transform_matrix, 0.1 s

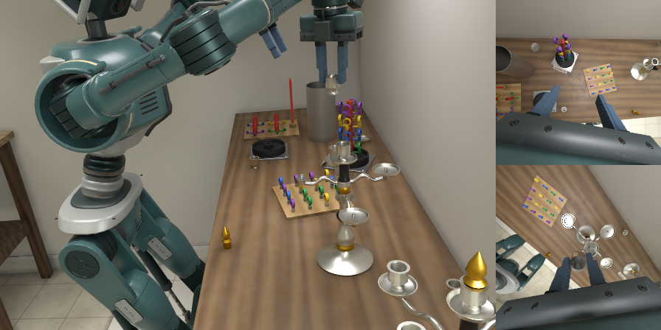R 535 -147 1203, 1 0 -100, 87 -49 1, 29. L 436 262 1185, 41 -10 -91, -25 -97 0, 68. Base. Camera 426 -1062 1439, -8 91 -41, 99 4 -10
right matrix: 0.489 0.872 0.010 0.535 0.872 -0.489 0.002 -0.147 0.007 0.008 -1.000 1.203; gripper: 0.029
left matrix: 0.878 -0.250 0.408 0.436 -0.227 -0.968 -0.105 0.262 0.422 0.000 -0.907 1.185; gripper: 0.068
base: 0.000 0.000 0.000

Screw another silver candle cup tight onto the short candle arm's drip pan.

right matrix: 0.490 0.872 0.010 0.535 0.872 -0.490 0.002 -0.147 0.007 0.007 -1.000 1.203; gripper: 0.000
left matrix: 0.878 -0.250 0.408 0.437 -0.227 -0.968 -0.104 0.261 0.421 -0.001 -0.907 1.185
base: 0.039 -0.029 0.000
